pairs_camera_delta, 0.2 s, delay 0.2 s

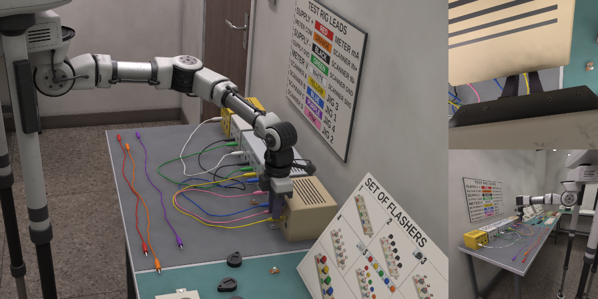R 133 165 1570, -3 88 47, 27 46 -85, 19. Base. Camera 946, 5 -88 -47

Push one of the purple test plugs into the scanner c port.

position x=-44 y=-31 z=+9 rotation rx=+0.2 ry=-9.5 rz=-4.8 | base forward=+0 left=+0 turn_left=+0.0
